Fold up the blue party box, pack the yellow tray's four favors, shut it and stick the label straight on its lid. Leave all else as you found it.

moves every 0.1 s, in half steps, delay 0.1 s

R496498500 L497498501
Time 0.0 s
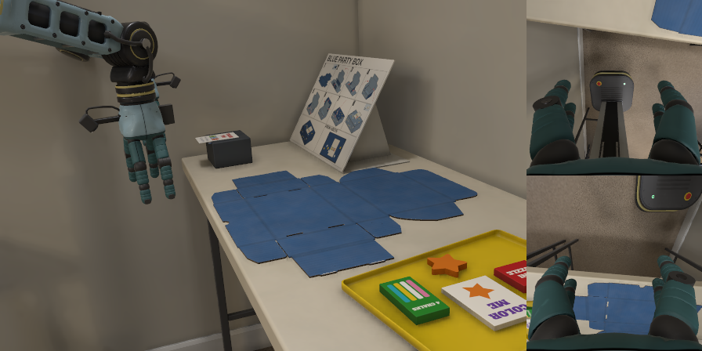C517 R449561446500600500461500592112t519434631i519566631m481566631r481434631e398479395 L428559539500600500538500408112t519566631i519434631m481434631r481566631e375504595

B501497499
B505489497
B510479494
R503502495 B514468492
L505502494 B517459490
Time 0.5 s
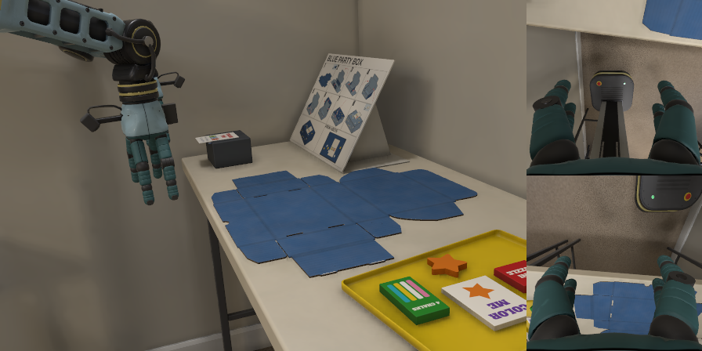C517 R456560437500600500463500593112t519434631i519566631m481566631r481434631e403479388 L436559530500600499537499407112t519566631i519434631m481434631r481566631e383504588

B521453488
B523448486
B523445485
B523445485
B523447486
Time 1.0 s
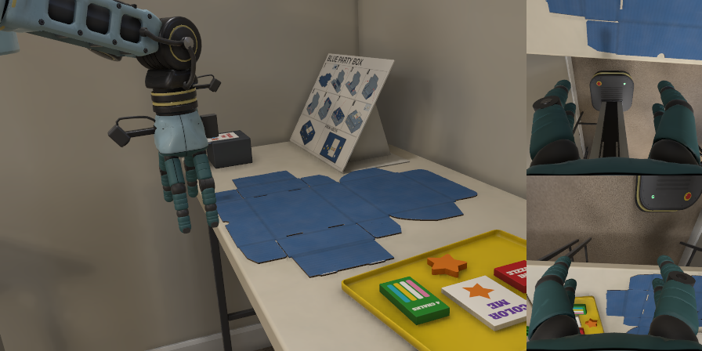C517 R473561410500600500468500595112t519434631i519566631m481566631r481434631e419479362 L458560504500600500532500405112t519566631i519434631m481434631r481566631e409504563

B522451487
B519457488
B515465490
B511474493
B507484496
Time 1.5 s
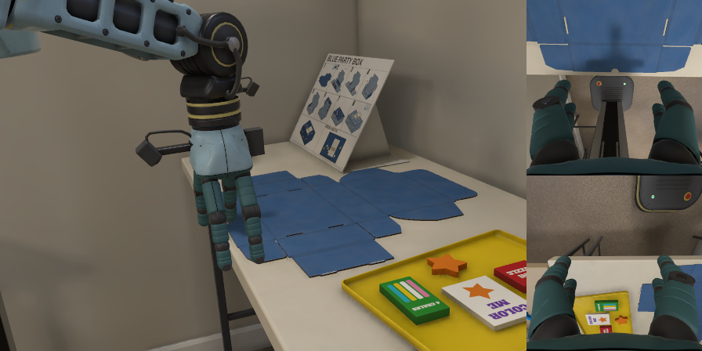C517 R486561387499600500472500596112t519434631i519566631m481566631r481434631e430479342 L476560481500600500528500404112t519566631i519434631m481434631r481566631e429504543

hold
hold
hold
hold
hold
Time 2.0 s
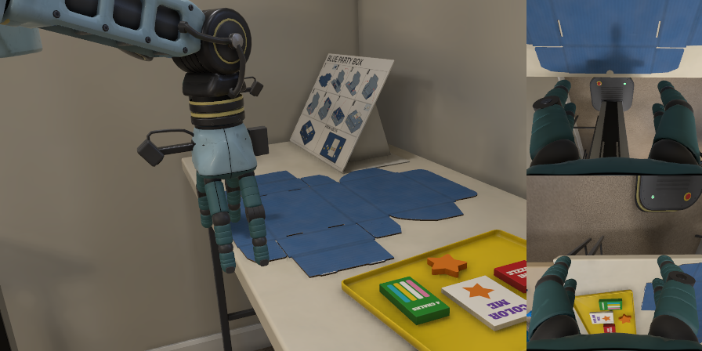C517 R486560386500600500472500596112t519434631i519566631m481566631r481434631e431479341 L476559481500600500528500404112t519566631i519434631m481434631r481566631e430504542

hold
hold
hold
hold
hold
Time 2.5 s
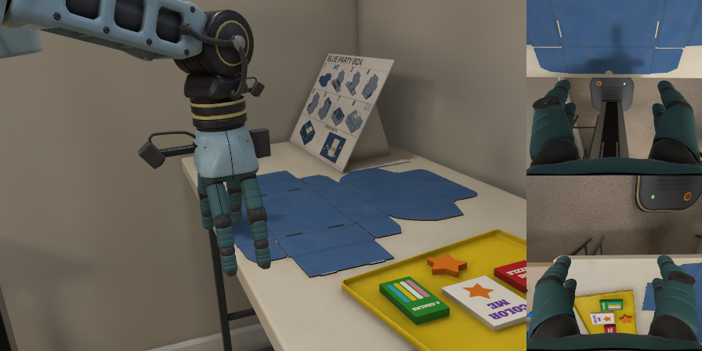C517 R487561386500600500472500596112t519434631i519566631m481566631r481434631e431479341 L476559480500600500528500404112t519566631i519434631m481434631r481566631e430504542

hold
hold
hold
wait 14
L496500498498500499500
L494500488490500502500
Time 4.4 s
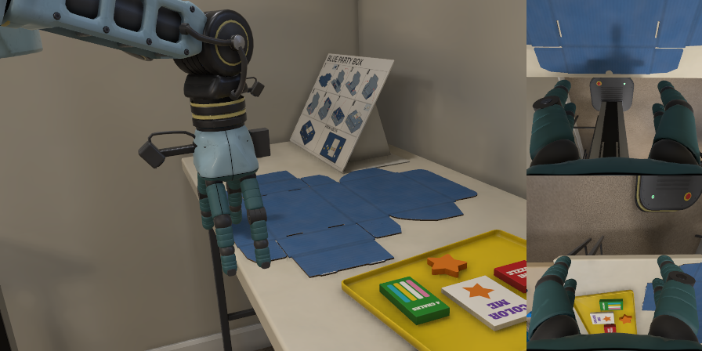C517 R487561386500600500472500596112t519434631i519566631m481566631r481434631e431479341 L476559480500600500528500404112t519566631i519434631m481434631r481566631e430504542

L487502472478500505500e496502505
L479502450463500509500e493504510
L473496427447498510500e488506516
L470482406428494512500e483512523
L474458392412486513500e475514528
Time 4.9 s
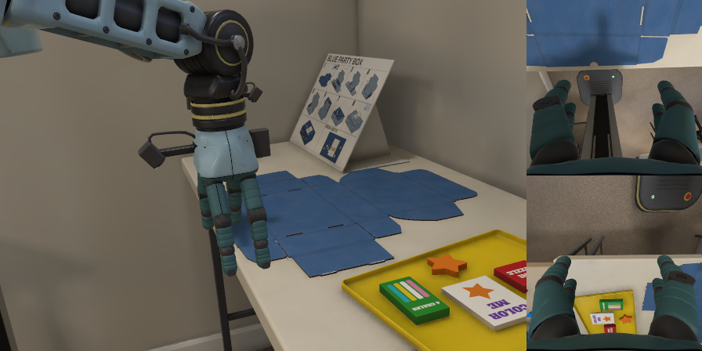C517 R487561386500600500472500596112t519434631i519566631m481566631r481434631e431479341 L473560470495597476529479407112t519566631i519434631m481434631r481566631e428505544

L483430388397474515500e471516533
L503400395390460516500e465516536
L531374417385444518500e461516539
L566358454383426522500e457516539
L602360504388408526500e452516541
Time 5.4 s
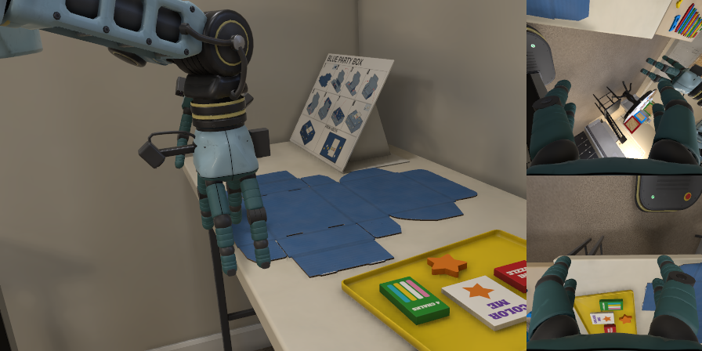C517 R487561386500600500472500596112t519434631i519566631m481566631r481434631e431479341 L473541447501554416553428455112t519566631i519434631m481434631r481566631e421508552

L634380564399392531500e449516542
L649420624412378540500e445516540
L652468679428370550500e444514540
L641512729438364561500e443514535
L614552763446362572500e443514531
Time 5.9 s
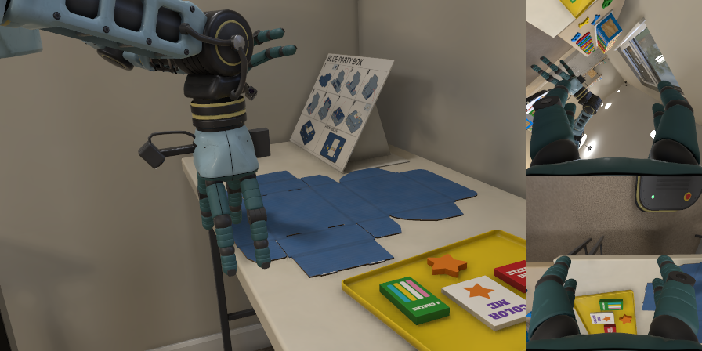C517 R487561386500600500472500596112t519434631i519566631m481566631r481434631e431479341 L507521472574505433561453564112t519566631i519434631m481434631r481566631e411509561

L571588775454366582500e445512527
L515614762463380587500e451508523
L464626729471396588500e455504521
L427624685477414586500e462502520
L408610642482430580500e468500516
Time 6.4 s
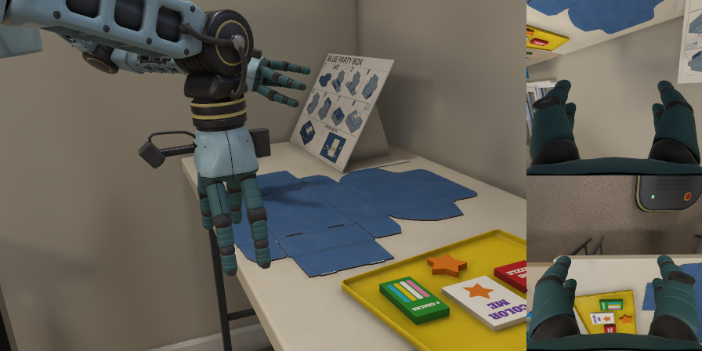C517 R487561386500600500472500596112t519434631i519566631m481566631r481434631e431478341 L513541522590544496507495600112t519566631i519434631m481434631r481566631e400511567

L403590602484446570500e476500513
L411566571489460557500e482498509
L429544546491472542500e488498506
L454524527496484527500e495498502
L476512513498492514500
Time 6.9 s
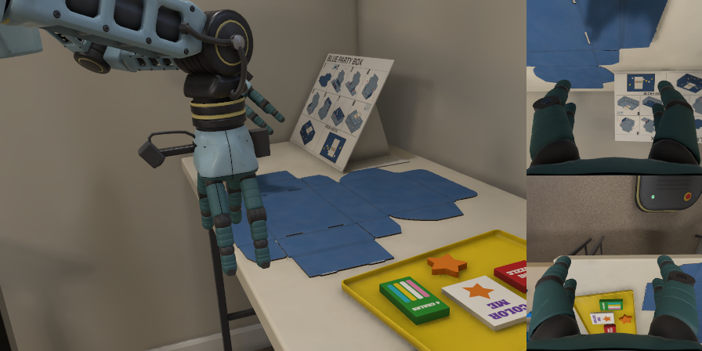C517 R487561386500600500472500596112t519434631i519566631m481566631r481434631e431478341 L495558541560578516474501597112t519566631i519434631m481434631r481566631e395510569

hold
hold
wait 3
L497498501
L496498500
hold
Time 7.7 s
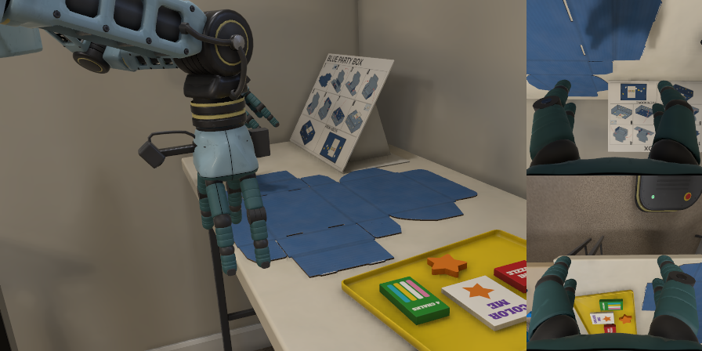C517 R487561386500600500472500596112t519434631i519566631m481566631r481434631e431478341 L493559542557581517472500596112t519566631i519434631m481434631r481566631e395510569

hold
L497498501
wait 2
R519498520501500494500t500508500i500492500m500492500r500508500e501548512 L507500508t500492500i500508500m500508500r500492500
R544498543503500488500t500512500i500488500m500488500r500512500e506588525 L516500512t500488500i500512500m500512500r500488500
R566498567506500483500t500511500i500489500m500489500r500511500e516610541 L525502517t500489500i500511500m500511500r500488500
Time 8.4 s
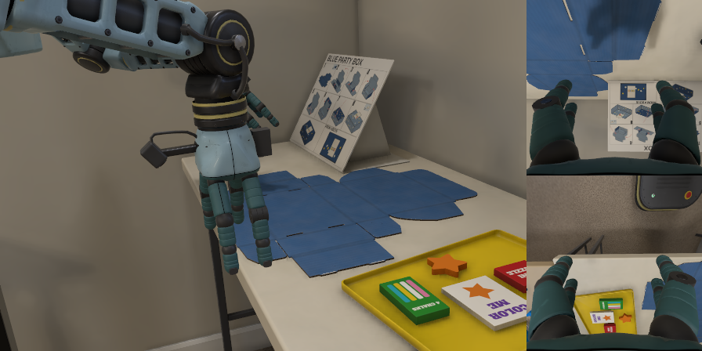C517 R490561388502600501472500596102t519441632i519559632m481559632r481441632e431485342 L494559543556581517472500596102t519559631i519440632m481440632r481560632e396510569

R581500585507500477500t500511499i500490499m500490499r500511499 L531502519t500489500i500511500m500511500r500489500
R592500595507500470500t500511499i500489499m500489499r500511499 L535502523t500489500i500511500m500511500r500489500
R598498602509500467500t500511494i500489496m500489496r500511496 L536502526t500489495i500511497m500511497r500489496
R599498603510500465500t500514486i500488489m500488489r500512488 L536502526t500489488i500511491m500511491r500489491
R599498603511500463500t500516483i500482482m500482482r500517482 L537502524t500484482i500514485m500514485r500485484
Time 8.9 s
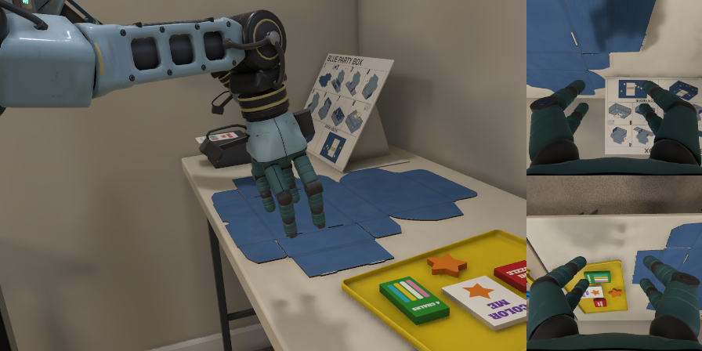C517 R510561408521598507472500596066t519460625i519542628m481542628r481458627e439505356 L502560547556581516472500596068t519541626i519457629m481457629r481543628e401510567

R600498601509500462500t500513486i500485484m500485484r500515484 L537502524t500486485i500515484m500515484r500485484
R599498600509500462500t500509490i500489488m500489488r500511488 L537502524t500490490i500512487m500512487r500488487
R599498600511500463500t500508495i500492493m500492493r500509493 L537502524t500491494i500509490m500509490r500491491
R599500600511500463500t500503498i500492496m500492496r500508496 L537502524500500500500t500493497i500508494m500508494r500492495
R601500599510500465500t500504499i500498498m500498498r500503498 L537502524t500497499i500507497m500507497r500496498
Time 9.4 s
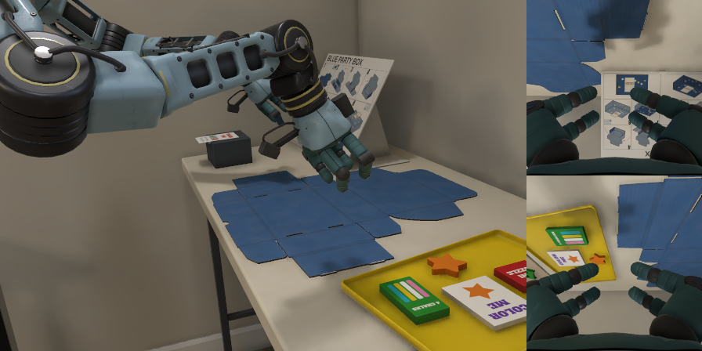C517 R532561430545588513472500596031t519477609i519524610m481524610r481476610e448514373 L511561553556581516472500596031t519522609i519475610m481475610r481525610e406509565

R601500599507500472500i500498499m500498499r500503499 L537502524t500498500i500503499m500503499r500498499
R593500593505500480500t500502499i500497499m500497499r500502499 L534502523t500499500i500501499m500501499r500498499
R561500562503500488500t500503498i500493497m500493497r500506497 L524500516i500501500m500501500
R527498531t500502500i500497499m500497499r500503499
R506498505t500500501i500500501m500500501r500500501 Li500501500m500501500r500499500
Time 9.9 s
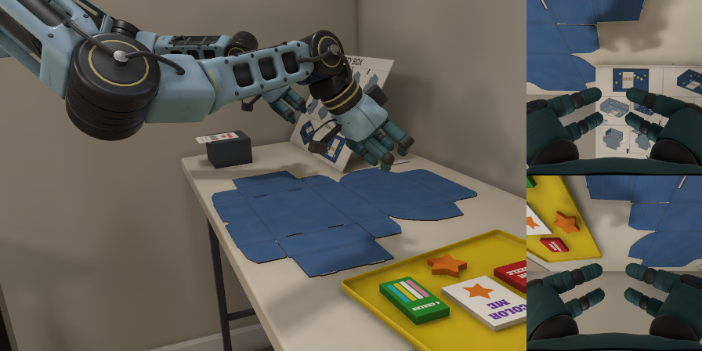C517 R549561447556581516472500596022t519480608i519519608m481519608r481481608e457515391 L518561557556581516472500596026t519521609i519479609m481479609r481522609e411508562

Ri500502501m500502501 Lr500499500
R497500496r500498501
hold
hold
hold
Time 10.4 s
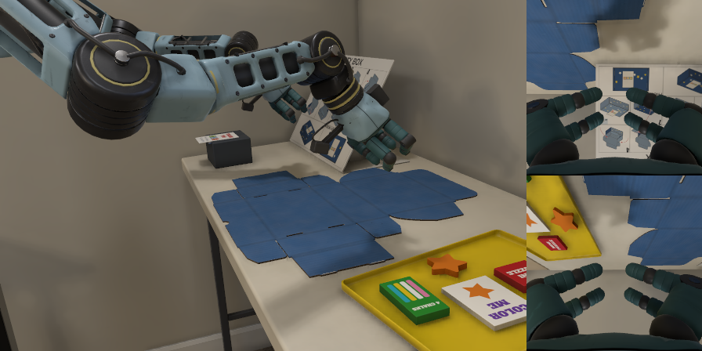C517 R550561447557581516472500596025t519480609i519520609m481520609r481479609e457515391 L518561557556581516472500596025t519521609i519479609m481479609r481521609e412508562

R496500498
hold
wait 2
R498500499 L498500499
R498508499e500512504 L498508499e504510497
R498524499e500528504 L498524499e503526499
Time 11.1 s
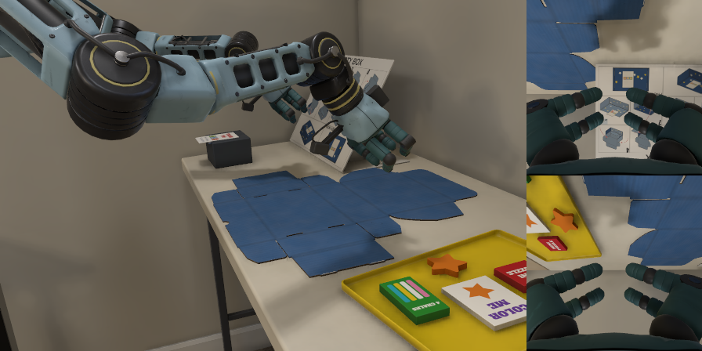C517 R549561446557581516472500596025t519480609i519521609m481521609r481479609e457515391 L518561557556581516472500596025t519521609i519479609m481479609r481521609e412508562

R498544499e500544504 L498544499e504544497
R498558499e500552504 L498558499e504554495
R498562499e500554504 L498562499e503556495
R498558499e500554504 L498558499e502554496
R496552498e501552503 L498552499e504552497
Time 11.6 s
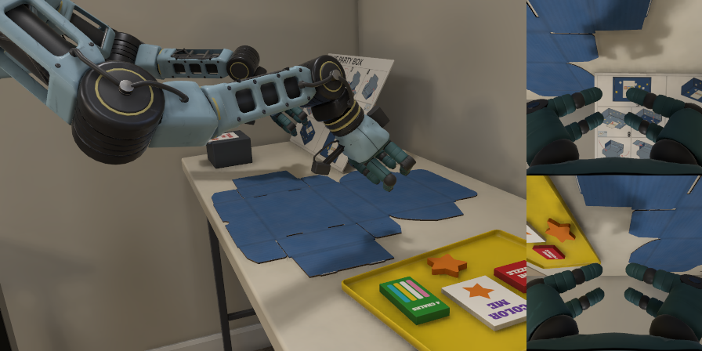C517 R549572446556581516472500596025t519480609i519521609m481521609r481479609e456526392 L518572557556581516472500596025t519521609i519479609m481479609r481521609e412518561

R498550499e501552503 L498550499e503552499
R498542499e504552502 L497542501e502552501
R498528499e504540502 L497528501e502540501
R498512499
hold
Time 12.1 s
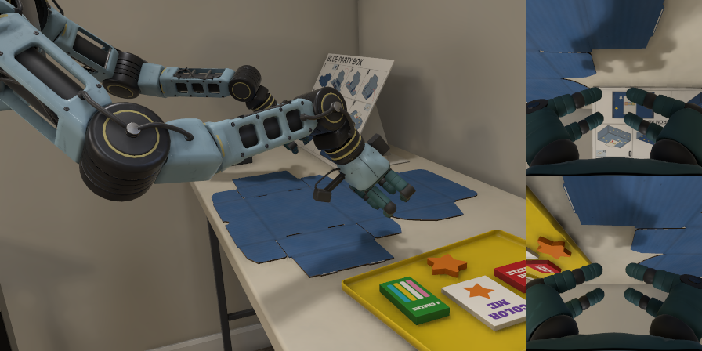C517 R549581446557581516472500596025t519480609i519521609m481521609r481479609e457536391 L518581557556581516472500596025t519521609i519479609m481479609r481521609e412528562

hold
hold
hold
R513544502 L511544501
R524582505 L521580503
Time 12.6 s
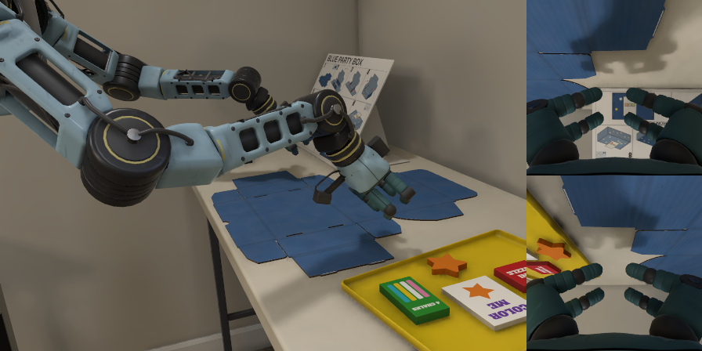C517 R550582446557581516472500596025t519480609i519521609m481521609r481479609e457536392 L518582557556581516472500596025t519521609i519479609m481479609r481521609e412528561

R521588503 L519586502
R508564502 L506564501
R493536497 L493536497
R477518493 L477518493
R448508484 L448508484
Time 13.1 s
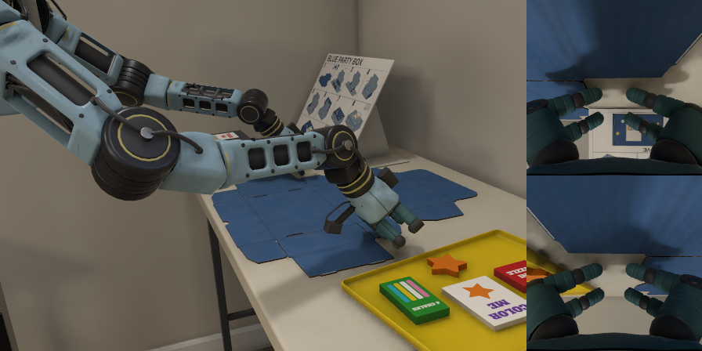C517 R552596447557581517472500596025t519480609i519520609m481521609r481479609e457537397 L520596557556581516472500596025t519520609i519479609m481479609r481521609e415531556

R419506475 L417508474
R398506467 L396506468
R387506462 L386506466
R385506463i500501501 L386506466
R389506463t500499501 L390506465
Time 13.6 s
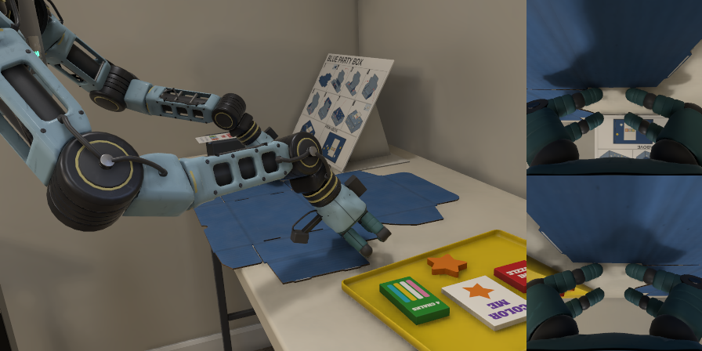C517 R534596441557581516472500596024t519480609i519520608m481521609r481479609e444542381 L502596551557581517472500596024t519520609i519480608m481479609r481521609e398534565

R409506472 L410506470t500501501i500500501
R434502480 L433504479
R467486491i500500502 L467486491
R486466502498500504500 L495468497497500501500
R463460536497500516500i500500501 L524460500478496505500
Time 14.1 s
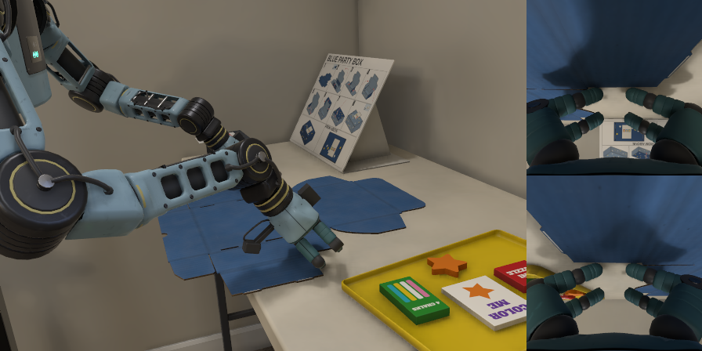C517 R519594437556581516472500596025t519479610i519521610m481521609r481479609e437541372 L488594547556581516472500596025t519521610i519480609m481479609r481521609e388533569

R424468572492500531500i500500499 L543468498454492509500
R394478598488500543500i500500499 L555476497436490514500
R381482610486500549500 L559480497430490513500
R376484612486500549500 L562480496429490515500
R376484612485500550500 L562482496428488512500
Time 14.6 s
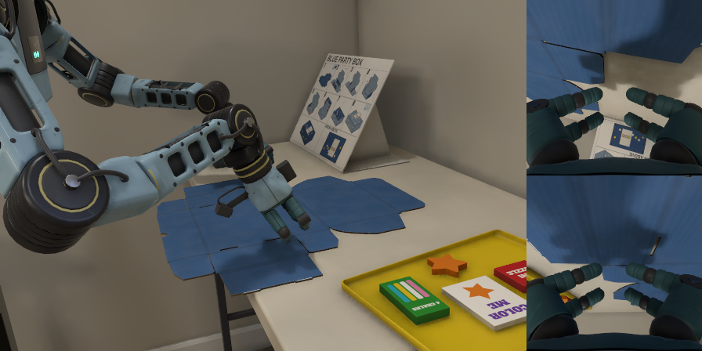C517 R499589455532594509473500596025t519479610i519521609m481521609r481479609e441545386 L498589546548586485464536586025t519521610i519479609m481479609r481521609e397531568

R374484611485500550500 L561482493427488514500
R377488610486498549500 L562486492430488513500
R380502602489498537500 L565500476447492510500
R393516591493498523500 L564518464464494505500
R425516560 L545520466
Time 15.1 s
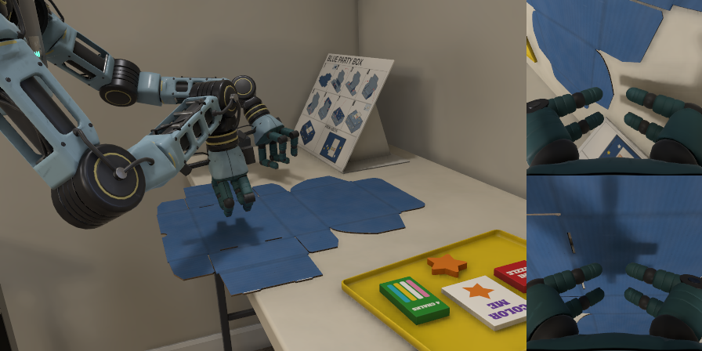C517 R473589478503600500472501596025t519479610i519521609m481521609r481479609e442548408 L513588542543575450454566560025t519521610i519479609m481479609r481521609e415530557

L521512479
R485502508501500503500 L504504491
hold
hold
hold
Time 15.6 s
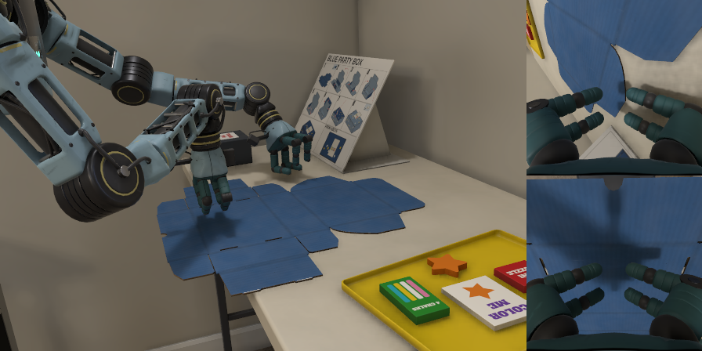C517 R468590482500600500472500596025t519479610i519521609m481521609r481479609e440549412 L516590540544574449454567558025t519521610i519479609m481479609r481521609e419529554

L498498499500500500500
R499502497t500495500i500505501m500505501r500495501 Lt500505501i500495501m500495501r500505501
R499512497t500484510i500518512m500518512r500482512 L499500497t500508504i500492504m500492504r500508504
R498524499t500477519i500527522m500527522r500473522 Lt500507503
R498528499t500481518r500478519 L502502496
R498526499501500498500 L502502496
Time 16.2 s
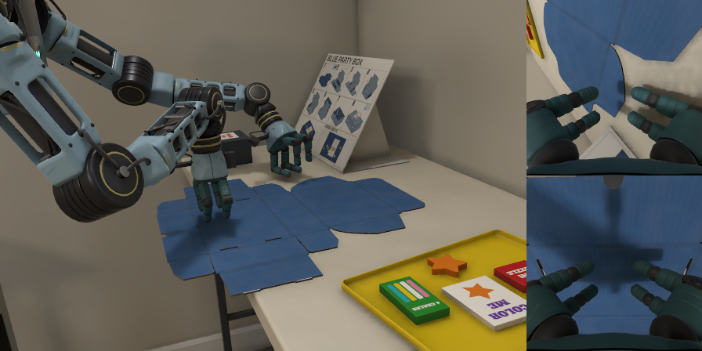C517 R468593482500600500472500596064t519460624i519540625m481540625r481460625e440549412 L516590540544574449454567558039t519528613i519473613m481472613r481527612e419529553

R498518499502500490500t500495504 L504502497i500499500
R496516498504500482500e483510485 L504502497
R496516498507502477500t500498501i500504501r500497501 L504504500
R497518496507500477500 L504506500
R497518496504500482500i500506501m500502501r500497501 L505506498
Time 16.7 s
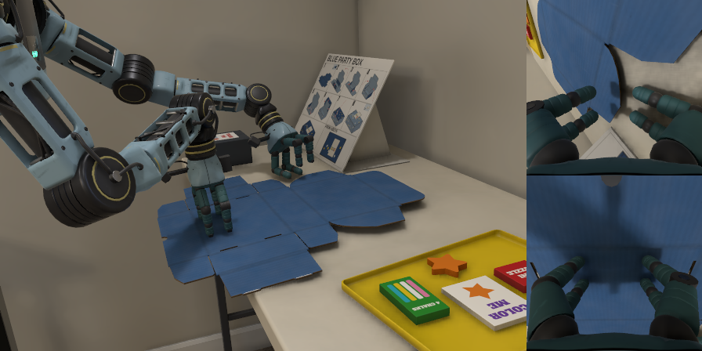C517 R468594482512599504472500596075t519453631i519544631m481547631r481453631e437551408 L516591539544574449454567558041t519529613i519471613m481471613r481528613e421528551

L507506494
R502516496t500498500i500507500m500502500 L518504482
Ri500508500r500496500 L531500468
Ri500509500 L539500455
R506512496499500502500 L540500453
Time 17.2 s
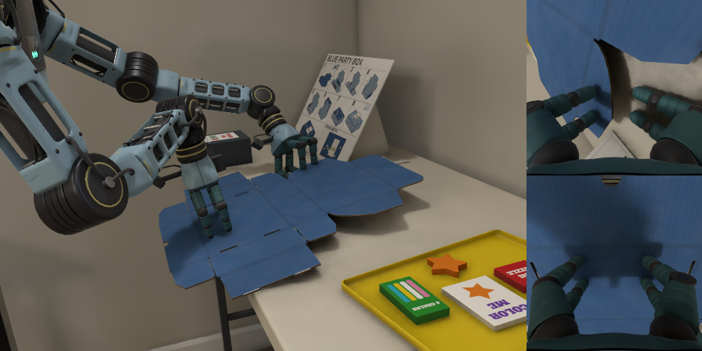C517 R468594482516599505472500596077t519451631i519545631m481549631r481453631e436551407 L520592536544574449454568557041t519529613i519471613m481471613r481528613e427525546

R522494486496502509500t500501500i500510499m500499500 L528500465
R543474474495502515500i500510499m500499500r500495500
R567464461493500523500i500507499
R575468454492500525500i500499500r500501500
R564496458493500519500i500495500
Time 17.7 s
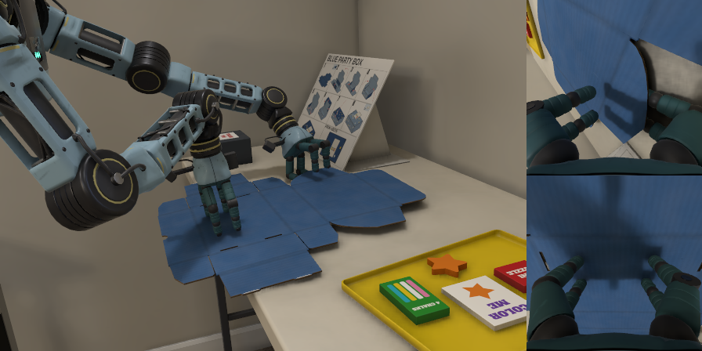C517 R476590477506600502472500596086t519452631i519554631m481548631r481449631e442548407 L525592531544574449454567558041t519529613i519471613m481471613r481528613e432521540

R549522468 L495496497
R527536480i500496500
R512538488r500501500 L495494497501502498500
R503526495 L489478495505512489500
R500520496 L481460493509524476500
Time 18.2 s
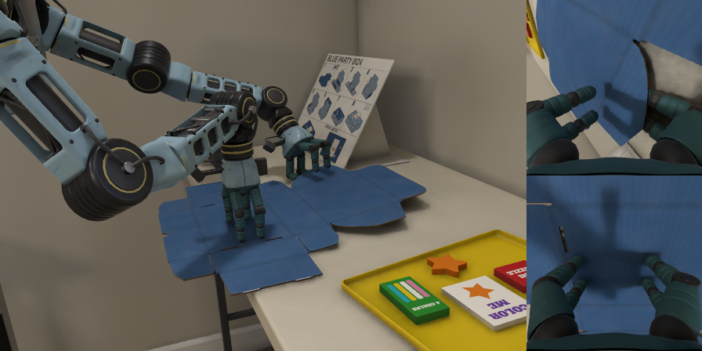C517 R484593472500600500472500596081t519452631i519549631m481550631r481451631e445547407 L525592531544574449455568558041t519529613i519471613m481471613r481528613e431523542

L474448490514534467500
Ri500498501m500498501 L464438487517544459500
Rm500497501r500501500 L455432483518550453500t500499499
L444430482520556448500e424522561
R500520496500500500500 L437432483521558446500
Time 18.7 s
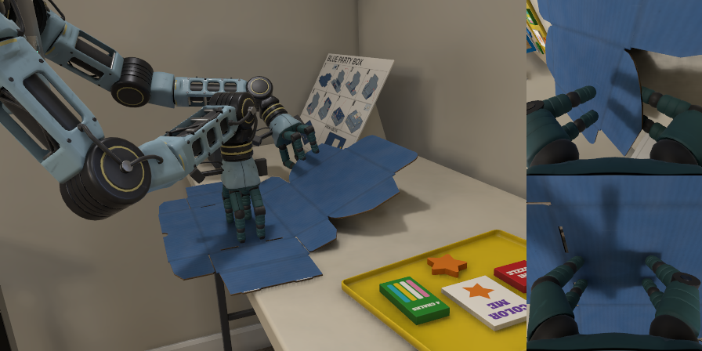C517 R484594472500600500472500596081t519452631i519549631m481550631r481452631e445547407 L518580528548567444493567574042t519530614i519471613m481471613r481528613e415532555

Rm500496501 L429438482521558446500
Ri500497501 L425444482520558448500
Rr500501501 L418454481520558448500t500498498
Rt500500501m500496501 L414462481521558446500
L410472479521558446500t500498498
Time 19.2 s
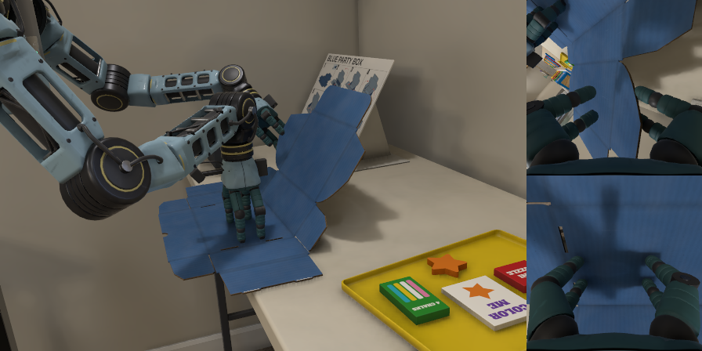C517 R484594472500600500472500596081t519452631i519549631m481549631r481451631e445547407 L502568525548558434549545575041t519529613i519471613m481471613r481528613e398534565

R500520496t500500501m500495501r500502501 L409482481521556446500
Ri500497501 L408492483521556446500
L417500485518552453500
L469500492506520483500
Rm500495501r500503500 L530498501491484518500
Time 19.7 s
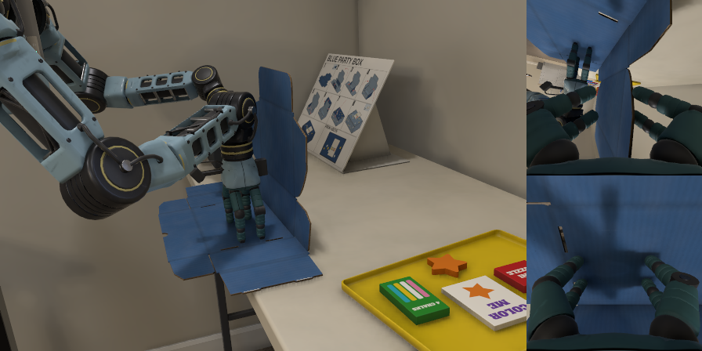C517 R484593472500600500472500596081t519452631i519548631m481549631r481451631e445547407 L483565521540552425585509552040t519528612i519471613m481471613r481528613e385534568

L576500507482458542500
L594506512480446552500
L596516512478442556500t500500501
Ri500497501 L595526514478442556500t500501501
Rm500494501r500503501 L591536514480440557500
